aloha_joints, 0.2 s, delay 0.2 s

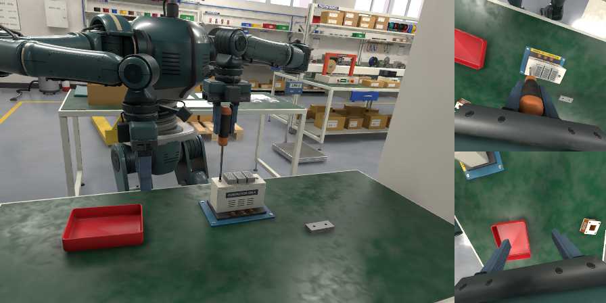R joints 88 66 -90 111 -92 87 -25, 423 -304 189, 2 0 -100, 94 -35 2, 80. L joints 92 4 -84 91 -88 96 -110, 396 -67 250, 0 0 -100, 30 95 0, 29. Torso joints 457. Base. Camera 960 -567 470, -69 63 -35, 65 75 8
[1.601, 0.069, -1.460, 1.588, -1.542, 1.680, -1.921, 0.27, 1.528, 1.153, -1.570, 1.941, -1.610, 1.526, -0.428, 0.73, 0.457, 0.000, 0.000, 0.000]

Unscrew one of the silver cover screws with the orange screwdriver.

[1.605, 0.070, -1.470, 1.589, -1.538, 1.667, -1.071, 0.01, 1.528, 1.153, -1.569, 1.941, -1.611, 1.525, -0.428, 0.73, 0.457, 0.000, 0.000, 0.000]
